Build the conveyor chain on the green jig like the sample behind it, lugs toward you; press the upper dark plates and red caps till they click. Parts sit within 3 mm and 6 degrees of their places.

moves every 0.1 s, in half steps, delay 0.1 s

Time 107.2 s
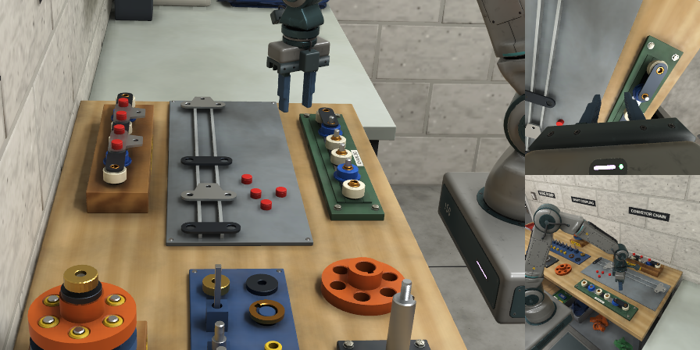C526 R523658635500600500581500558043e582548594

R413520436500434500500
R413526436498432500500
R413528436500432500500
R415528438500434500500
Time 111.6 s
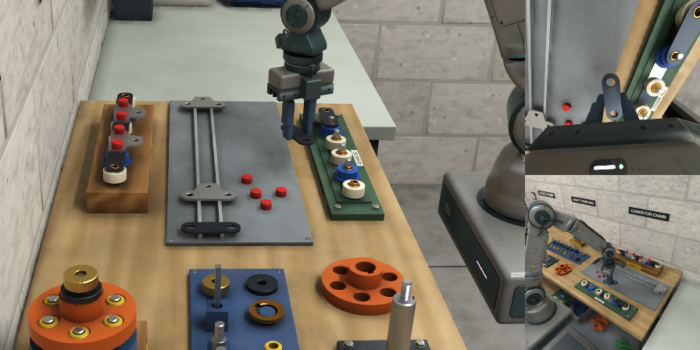C526 R528663615500600500591500540029e585545585

R550494511500542500500
R530496507500526498500
R515498503500512498500
hold
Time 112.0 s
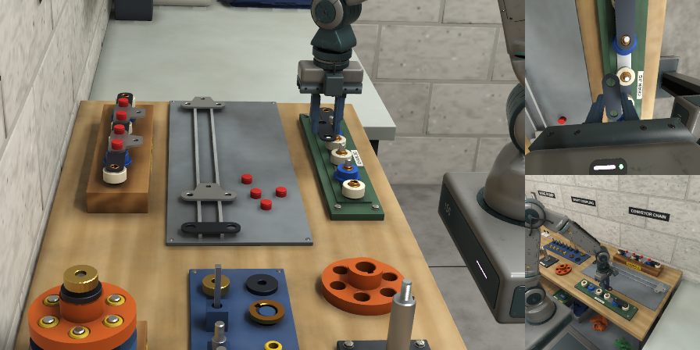C526 R540662618500600500600500509029e593542584

hold
R500500500
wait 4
R510502500
R520504499
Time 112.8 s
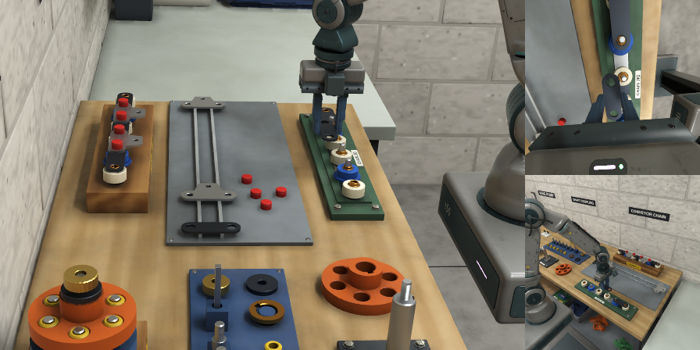C526 R540662618500600500600500508029e593542584

R527504500
R525504502
R519506502
R508508500
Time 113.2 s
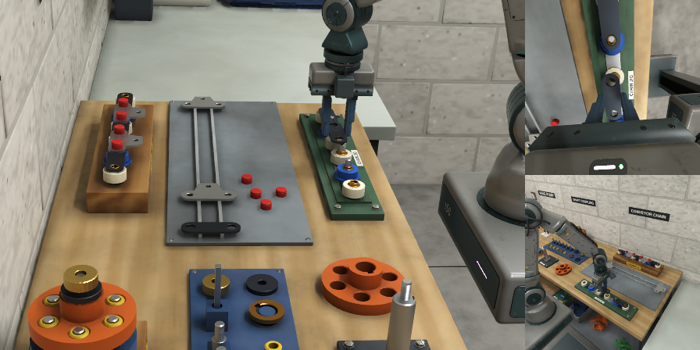C526 R545663618500600500600500508029e595541584

R502512500
R502516500
R500516500
R500516500
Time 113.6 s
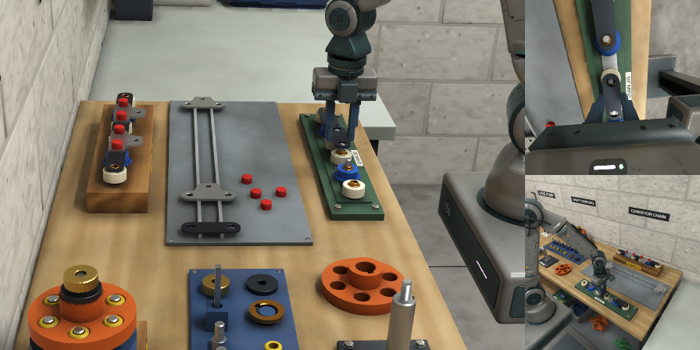C526 R546665618500600500600500508029e594541584

R500514500
R500510500
R500506500
hold
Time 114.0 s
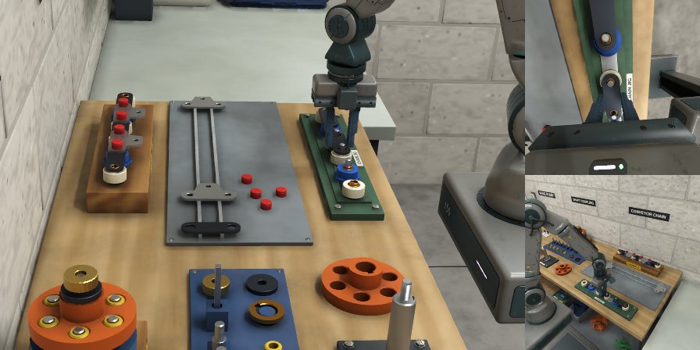C526 R546668618500600500600500508029e592542585

hold
R500504500500500500510
R500504500500500500509
hold
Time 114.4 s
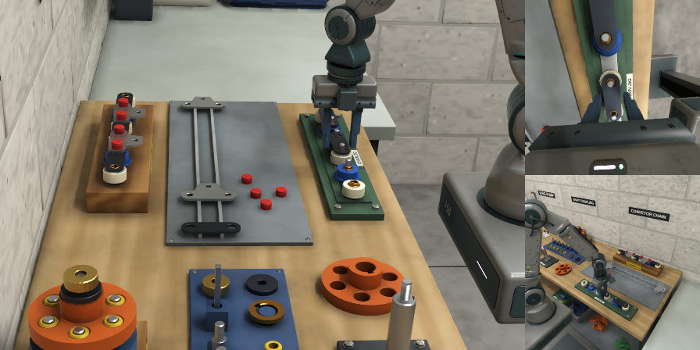C526 R546669618500600500600500508039e591542585

hold
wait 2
R500490500
R500482500
R500482500
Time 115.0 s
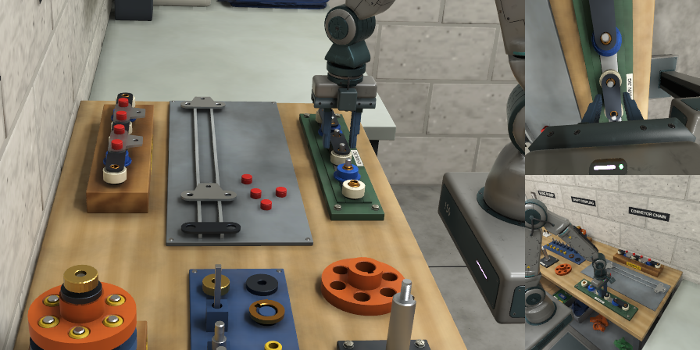C526 R546668618500600499600500508038e592542585

R498488500
R498494500
hold
hold
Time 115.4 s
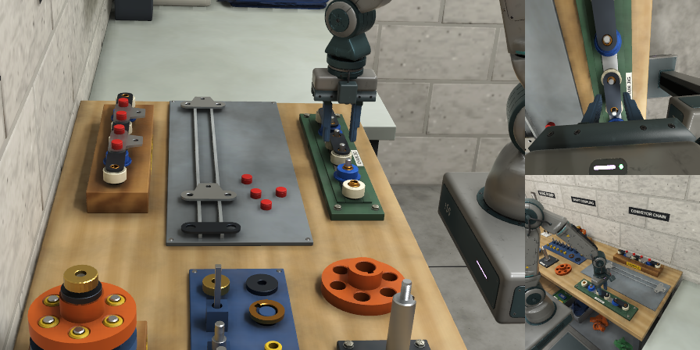C526 R546665618500600500600500508038e594542584

R500500500500500500462
hold
hold
hold
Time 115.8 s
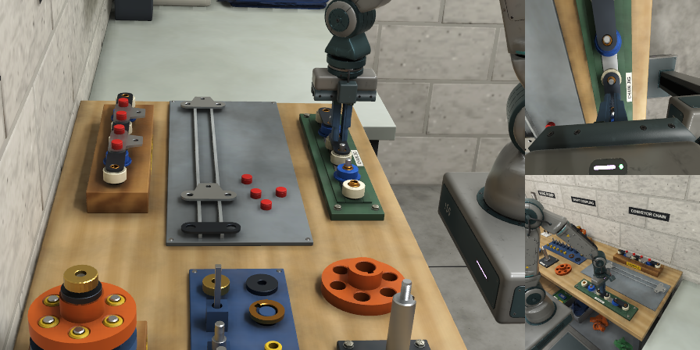C526 R546665618500600500600500508000e594542584

R500502500
R500506500
R502510500
R502508500
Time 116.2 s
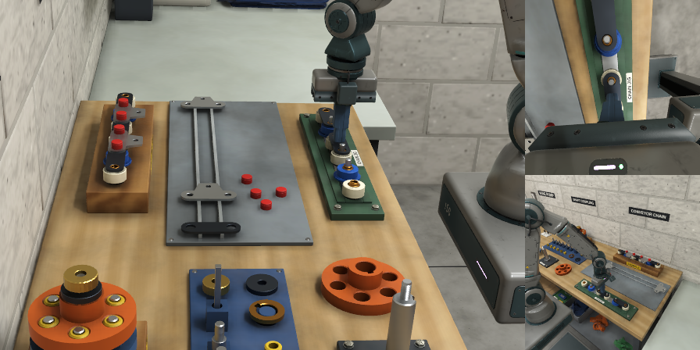C526 R546666618500600500600500508000e593542584

R500504500
hold
hold
R500510500
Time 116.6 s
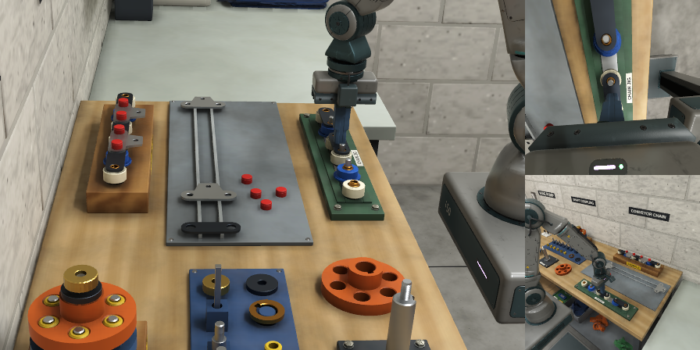C526 R546667618500600500600500508000e593542585

R500518500
R500524500
R500528500
R500530500
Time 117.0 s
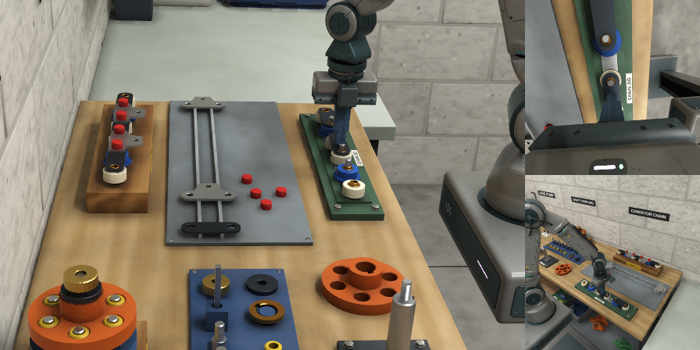C526 R546667618500600500600500508000e592542585

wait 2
R500518500
R498504499502498500500
R494486491502494500500
R485468481500488500540
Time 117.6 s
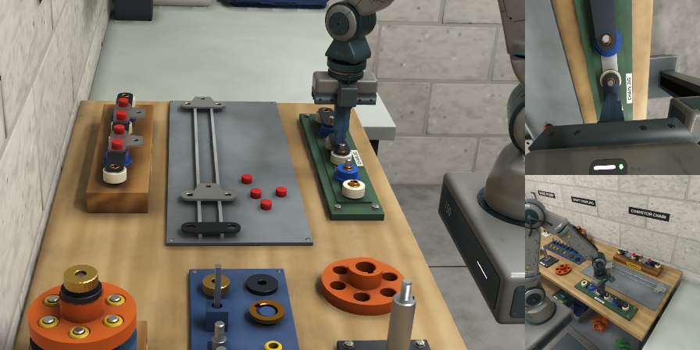C526 R546667618500600500600500508000e593542584

R467462458500474500540
R448470438500460500527
R436482423500452500500
R433490417500448500500
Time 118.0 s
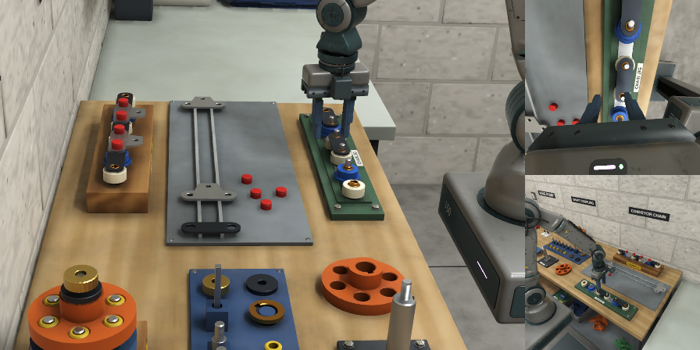C526 R540660610500600500596500527043e596541581

R433498415498446500500
R432504413498446500500
R430510414500446500500
R432514413500446500500
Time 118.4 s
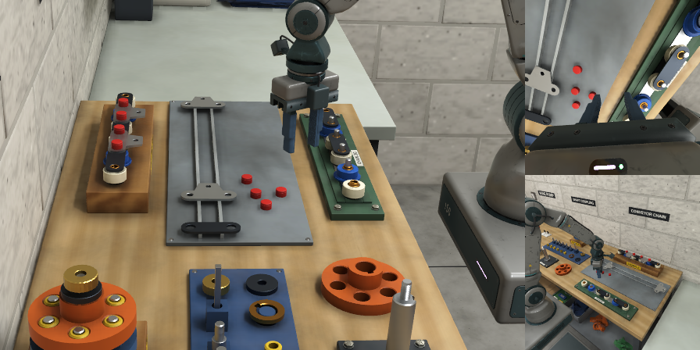C526 R525659591500600500578500562043e589543577

R433520415500446500500e446524490
R433522415498446500500
R433522415498446500500
R432522413500446500500
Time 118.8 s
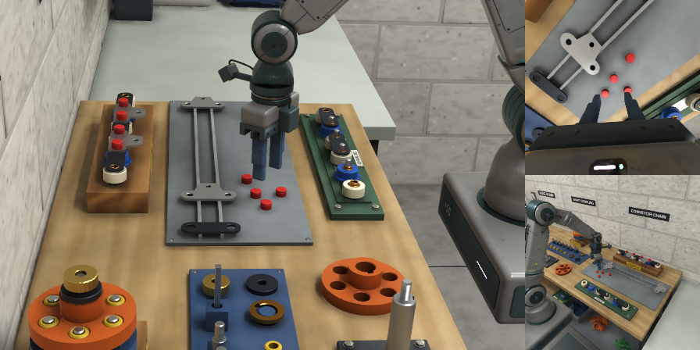C526 R511663572501600500547500588043e578548574

R433522415500448502500
R436522421499450502500
R447518432498458500500
R459514448500466500500
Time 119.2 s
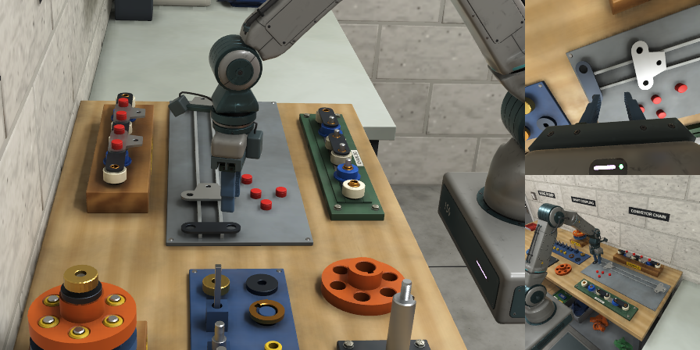C526 R497668554500600500509500600043e565556569

R474508467500480500500
R488504484500490500500
hold
hold
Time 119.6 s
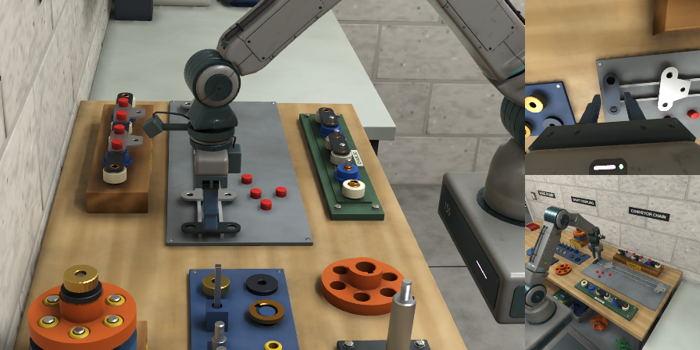C526 R491670546501600500492500600043e559561567

hold
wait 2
R502506501
R504514501
R504520501
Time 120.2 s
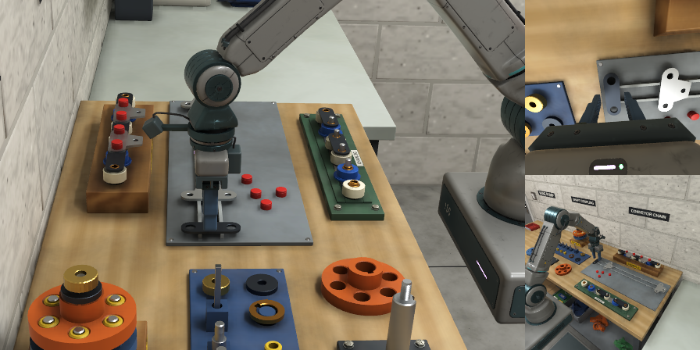C526 R491670546500600500492500600043e559561567

R502520500
R500514500
R500508500
hold
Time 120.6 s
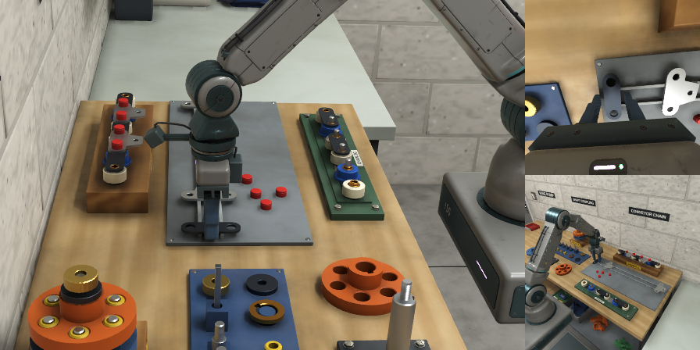C526 R491674546501600500492500600043e558563567

hold
R500500500500500500460
R500500500500500500460
R500500500500500500466
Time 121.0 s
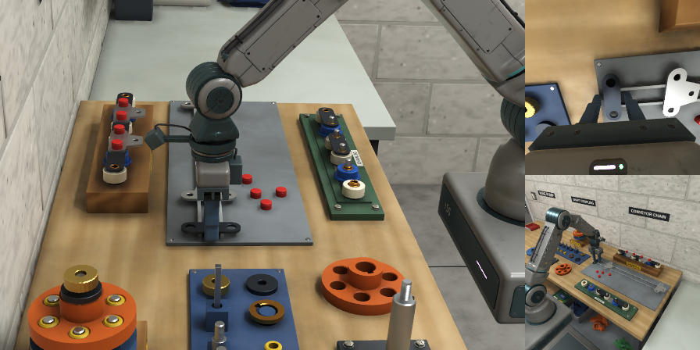C526 R491674546501600500492500600034e558563567

hold
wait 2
R502492501500502500500
R505486505500506500500
R520480514500518502500
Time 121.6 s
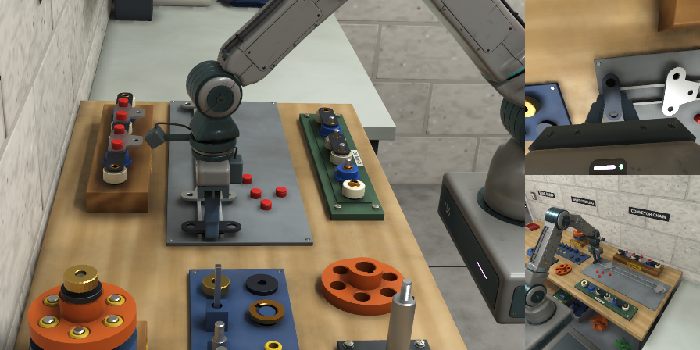C526 R491673546501600500493500600029e558562567

R538478528500532500500
R557476542500546500500
R571478555500560500500
R577480558500566500500
